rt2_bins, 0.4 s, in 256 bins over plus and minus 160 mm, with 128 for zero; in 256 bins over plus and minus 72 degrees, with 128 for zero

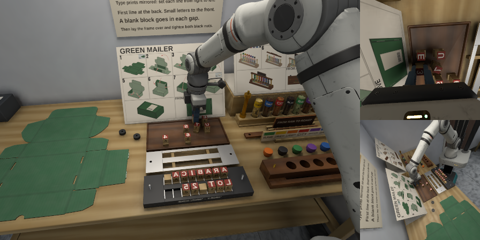R 654 -167 40, 0 0 -100, -85 53 0, 18. Base. Camera 226 261 521, 60 -49 -63, -64 -77 -1

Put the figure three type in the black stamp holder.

0 119 139 162 128 128 128 255 128 128 128
